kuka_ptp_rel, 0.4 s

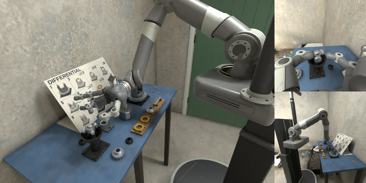R joints -7 56 34 119 86 55 -102, 353 534 164, -21 95 -23, 98 22 2, 35, tips 0 -30 158, 30 125 157, 0 28 160, -30 123 158. Torso joints 828. Base. Camera -151 677 520, 71 -52 -47, -62 -78 -7

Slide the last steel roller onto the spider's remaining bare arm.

PTP_REL {A1 -1.30, A2 -11.51, A3 -1.66, A4 7.47, A5 21.91, A6 -6.30, A7 -2.55}
GRIP(35.1)
